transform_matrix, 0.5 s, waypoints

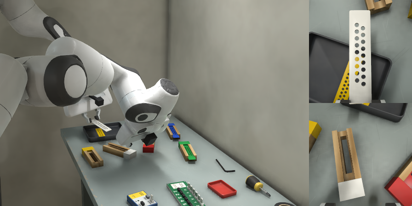R 624 178 66, -19 54 -82, 94 34 1, 56. L 528 429 78, 18 -25 -95, -95 -29 -10, 24. Camera 200 -1006 596, 36 88 -30, 93 -38 1
right matrix: -0.290 0.939 -0.186 0.624 0.766 0.344 0.542 0.178 0.573 0.015 -0.819 0.066; gripper: 0.056
left matrix: 0.252 -0.951 0.180 0.528 -0.923 -0.292 -0.249 0.429 0.290 -0.104 -0.952 0.078; gripper: 0.024

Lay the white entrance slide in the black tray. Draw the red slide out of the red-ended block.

right matrix: 0.150 0.979 0.137 0.659 0.807 -0.201 0.555 0.196 0.571 0.027 -0.820 0.059
left matrix: -0.012 -1.000 0.012 0.591 -0.956 0.008 -0.292 0.483 0.292 -0.015 -0.956 0.057; gripper: 0.000
